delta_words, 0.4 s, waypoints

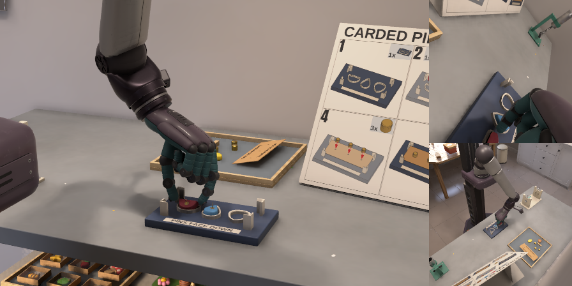R -41 388 938, -5 98 -17, 95 0 -30, 20, tips 15 23 124, 15 70 125, 6 45 63, -10 42 56, -22 42 51. Base. Camera 426, 0 31 95, 100 0 0

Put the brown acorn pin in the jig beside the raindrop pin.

R up 35 away 34 tipaway 3 ccw 10 tipright 2 open 3t500498500i500503500m500498507r500499507l501497504
